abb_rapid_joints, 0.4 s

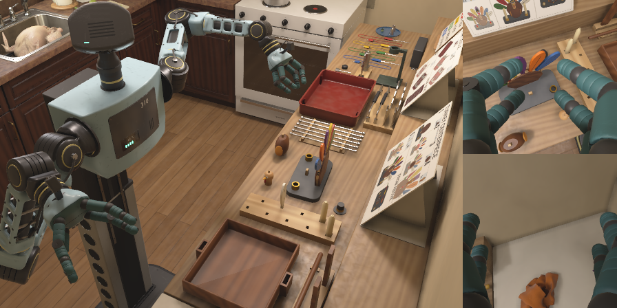R joints 11 52 46 137 -128 89 -64, 437 -453 549, 95 -19 -25, -23 -97 -13, 112, tips 19 -66 131, 19 66 131, -19 66 131, -19 -66 131. L joints 72 127 -66 119 124 -47 62, 399 479 404, 73 -19 -66, -26 -97 -1, 32, tips 19 24 131, 19 -24 131, -19 -24 131, -19 24 131. Torso joints 832. Base. Camera 905 -782 1168, -41 67 -62, 86 51 -1
T_ROB_R: MoveAbsJ [11.2,51.8,46.1,136.8,-128.2,89.2,-63.8], vmax, fine, tool0;
T_ROB_R: g_MoveTo 111.7;
T_ROB_R: Set_thumb [18.6,-65.8,131.2];
T_ROB_R: Set_index [18.6,65.7,131.2];
T_ROB_R: Set_middle [-18.6,65.7,131.2];
T_ROB_R: Set_ring [-18.6,-65.7,131.2];
T_ROB_L: MoveAbsJ [72.0,126.9,-65.9,119.4,124.0,-47.4,62.3], vmax, fine, tool0;
T_ROB_L: g_MoveTo 32.1;
T_ROB_L: Set_thumb [18.5,24.0,131.0];
T_ROB_L: Set_index [18.6,-24.3,131.3];
T_ROB_L: Set_middle [-18.6,-24.1,131.0];
T_ROB_L: Set_ring [-18.6,23.8,131.4];
Set_torso [831.7];
Set_base [0.0,0.0,0.0];

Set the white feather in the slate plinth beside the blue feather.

T_ROB_R: MoveAbsJ [11.3,51.9,46.2,137.1,-128.1,89.5,-63.6], vmax, fine, tool0;
T_ROB_L: MoveAbsJ [72.3,127.1,-66.2,119.2,124.2,-47.6,61.9], vmax, fine, tool0;
T_ROB_L: g_MoveTo 32.3;
T_ROB_L: Set_thumb [18.5,24.1,131.0];
T_ROB_L: Set_index [18.6,-25.0,131.2];
T_ROB_L: Set_middle [-18.6,-24.9,130.9];
T_ROB_L: Set_ring [-18.6,23.7,131.4];
Set_base [21.4,-40.6,3.5];
